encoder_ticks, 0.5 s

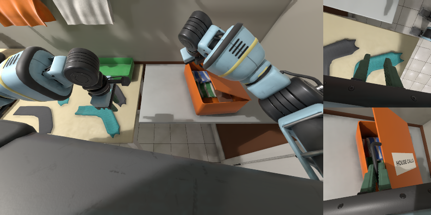R joints 104 11 -69 82 33 -104 34, 654 -83 1000, 57 -28 -77, 21 -86 47, 8. L joints 98 59 -72 132 77 -96 -10, 405 248 919, 12 2 -99, -98 -18 -12, 30. Torso joints 409. Base. Head 9 57. Camera 181 11 1301, 53 9 -84, 16 -99 0
3231,2169,1268,2976,2428,864,2432,8,3163,2719,1226,3546,2927,953,1937,30,409,0,0,2048,2153,2699

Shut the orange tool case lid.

3207,2144,1211,2958,2398,885,2460,6,3165,2720,1228,3547,2930,951,1937,30,407,0,0,2048,2152,2698
